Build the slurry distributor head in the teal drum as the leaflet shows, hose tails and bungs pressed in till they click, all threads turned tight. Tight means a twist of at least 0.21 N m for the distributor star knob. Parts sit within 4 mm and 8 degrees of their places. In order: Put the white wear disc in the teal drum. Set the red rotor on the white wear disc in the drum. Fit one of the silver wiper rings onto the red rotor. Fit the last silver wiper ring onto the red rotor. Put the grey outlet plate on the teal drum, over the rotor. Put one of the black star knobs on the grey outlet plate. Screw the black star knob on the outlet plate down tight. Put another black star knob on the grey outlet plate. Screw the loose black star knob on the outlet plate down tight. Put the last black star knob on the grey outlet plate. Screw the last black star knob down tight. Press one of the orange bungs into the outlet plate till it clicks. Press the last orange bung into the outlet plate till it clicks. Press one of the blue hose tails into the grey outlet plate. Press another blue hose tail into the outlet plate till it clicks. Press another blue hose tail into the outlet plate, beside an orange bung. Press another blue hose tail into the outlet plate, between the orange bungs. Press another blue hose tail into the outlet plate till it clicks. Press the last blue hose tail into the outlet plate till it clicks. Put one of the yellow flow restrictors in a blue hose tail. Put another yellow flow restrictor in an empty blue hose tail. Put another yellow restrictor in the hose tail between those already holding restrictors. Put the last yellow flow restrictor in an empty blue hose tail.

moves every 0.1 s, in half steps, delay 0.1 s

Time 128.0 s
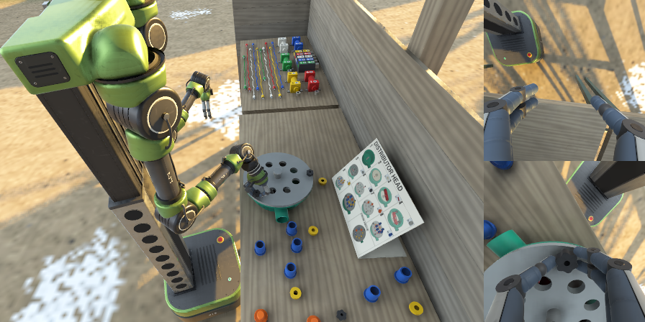C546 R503736427495600503412494547026t500480644i512522646m488523646e440673364 L441712555500600500495500600079t500549645i512453647m488452647e407671460

R498500498t500486501i500513500m500511500
Rt500478501i500519500m500519500
Rt500474502i500522501m500525500
Rt500472501i500527501m500524500
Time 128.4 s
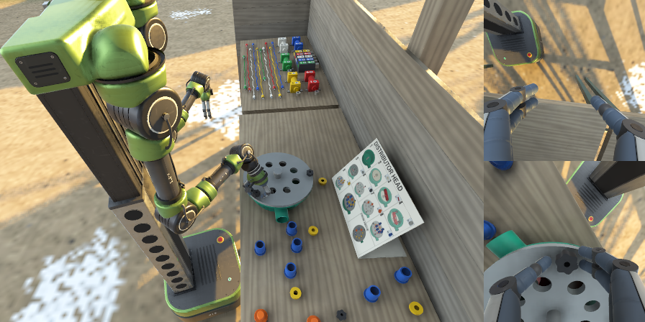C546 R503736427495600503412494547047t500468645i512532646m488533647e440673364 L441712555500600500495500600079t500549645i512453647m488452647e407671460

Rt500474501i500530500m500527500
Rt500475500i500523501m500521501
Ri500513500
R483498511497500495500i500507499m500506500
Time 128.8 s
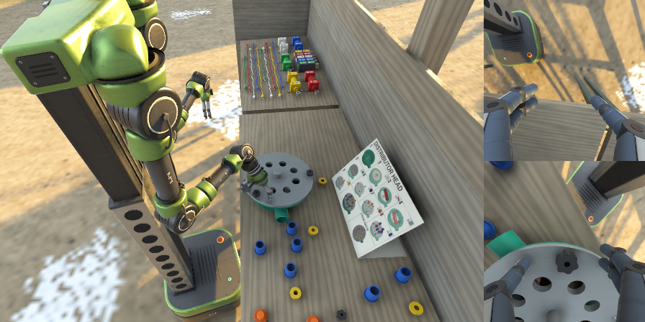C546 R503736427495600503412494547112t500435647i512565648m488564647e440673364 L441712555500600500495500600079t500549645i512453647m488452647e407671460

R463496529494500490500t500496499i500505499m500506499
R444496543494500490500
R434496549
R434496529t500499500
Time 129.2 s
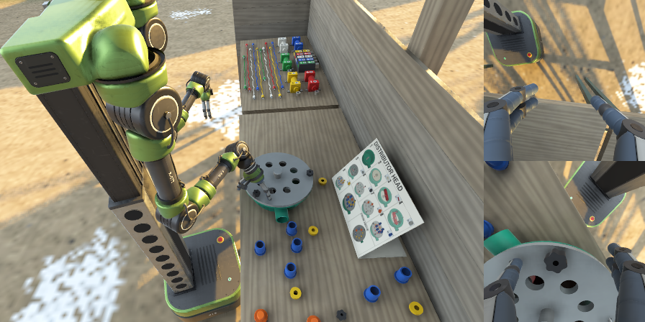C546 R498736432499600500412499547126t500426645i512574647m488573647e442673365 L441712555500600500495500600079t500549645i512453647m488452647e407671460

R439496497
R439498479
R434500482
R437502507t500505502
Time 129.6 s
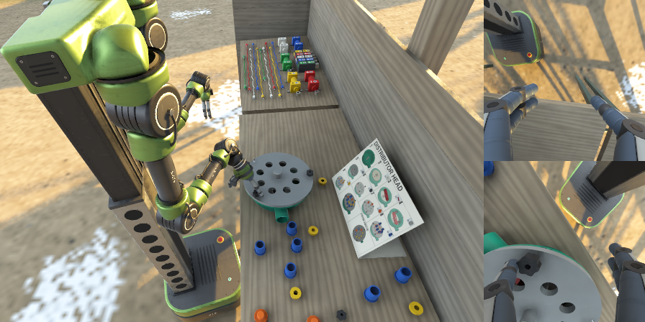C546 R490735433500600500412500547126t500420643i512574647m488574647e441673362 L442712555500600500495500600079t500549645i512453647m488452647e407671460

R449500536t500508504
R478500555t500509504
R507498563t500508504
R537498555t500507503
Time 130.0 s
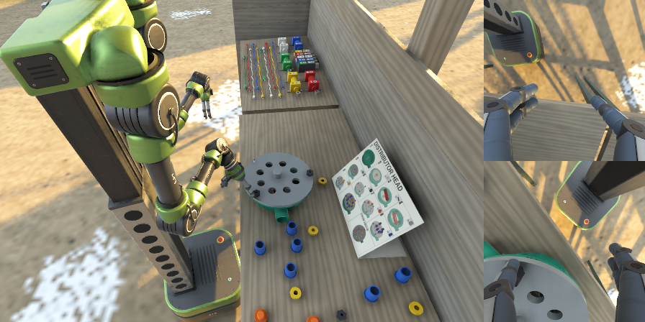C546 R481735435500600499413501550126t500423645i512574647m488574647e443673363 L441712554500600500495500600079t500549645i512453647m488452647e407671460

R562502536
R560502495t500498499
R549502462t500493497
R519502439t500490496
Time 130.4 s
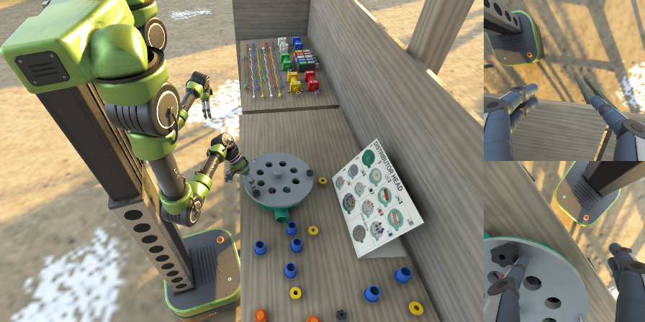C546 R489735441500600500412500547122t500435649i512574647m488574647e444673368 L441712556500600499495501600079t500549645i512453647m488452647e407671460

R489502430t500487495
R459504436t500485494
R434504453t500493497
R436500501t500503502
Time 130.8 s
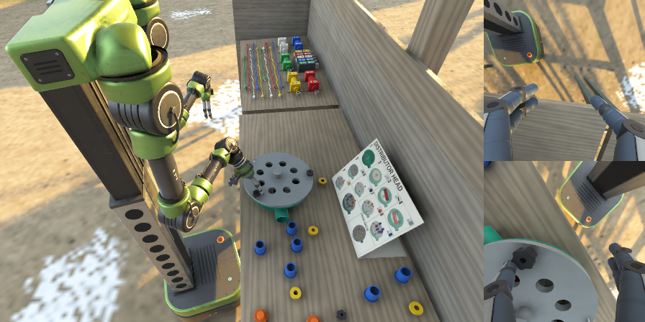C546 R488736433500600500411500545126t500416641i512574647m488574647e441672359 L442712555499600499495500600079t500549645i512453647m488452647e407671460

R451500536t500507503
R483500558t500508504
R513500564t500509504
R542500554t500508504
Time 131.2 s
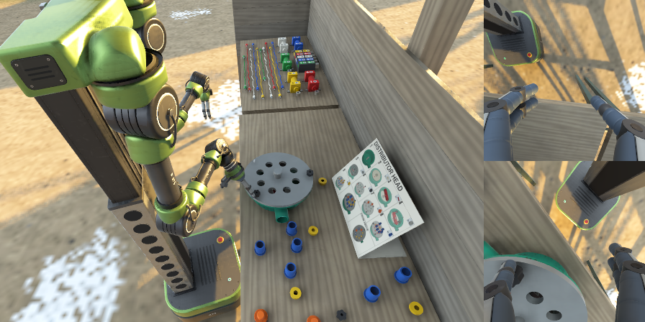C546 R481736434500600499413501548126t500419642i512574647m488574647e442673361 L441711554500600500495500600079t500549645i512453647m488452647e407671460

R565498541t500509504
R571500520t500508503
R567504494
R533508454t500486496
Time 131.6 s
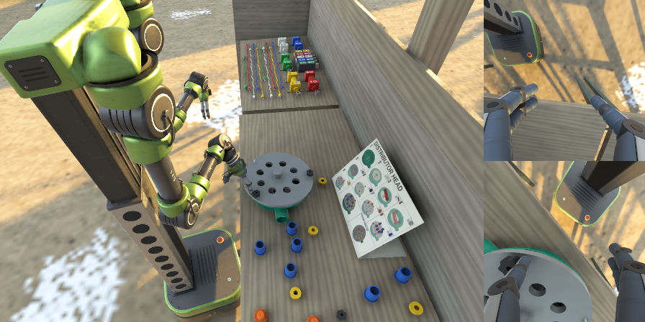C546 R485735439501600499415501553116t500441651i512574647m488574647e444673369 L440711554500600500495500600079t500549645i512453647m488452647e407671460

R496506436t500476493
R463506435t500472492
R442508447t500469490
R441508469t500465488 L495492487
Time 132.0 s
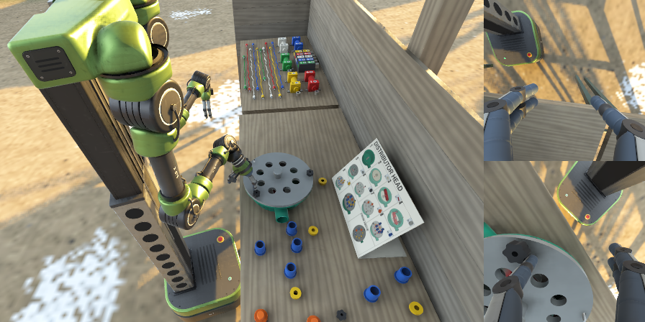C546 R489735439501600503410499544108t500449652i512574647m488574647e442673363 L442713557499600499494501600079t500549645i512453647m488452647e407671460

R464504515t500465487
R498500547t500470485
R526500561t500481489
R552498552t500486491
